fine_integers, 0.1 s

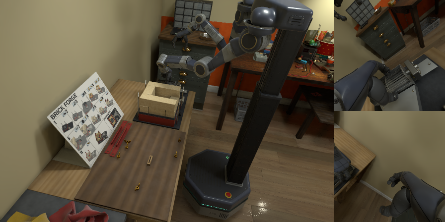R 461 -384 263, 0 0 -100, 100 0 0, 64, tips 15 7 125, 24 86 125, 6 86 125, -10 40 66, -21 39 59. L 491 -173 71, -3 0 -100, 1 100 0, 59, tips 15 -14 125, 23 -89 128, 6 -88 125, -10 -43 56, -22 -42 51. Base. Camera 277 1178 832, 12 -80 -59, -98 -20 8
46051,-38408,26309,22206,22148,-7,6386,1511,732,12455,2395,8601,12535,577,8634,12527,-965,4028,6585,-2136,3890,5945,49070,-17328,7140,-166,-31112,-46,5945,1539,-1392,12467,2250,-8871,12793,616,-8802,12550,-1032,-4270,5568,-2189,-4169,5099,0,0,0

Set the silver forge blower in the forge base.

46009,-38385,26332,22206,22146,-3,6412,1541,721,12412,2394,8583,12535,575,8616,12525,-977,4011,6549,-2123,3890,5892,49072,-17261,7038,-151,-31127,-40,4494,1754,-5880,10972,2134,-7267,12797,562,-5625,11725,-1068,-4222,5607,-2147,-4166,5106,0,6,2
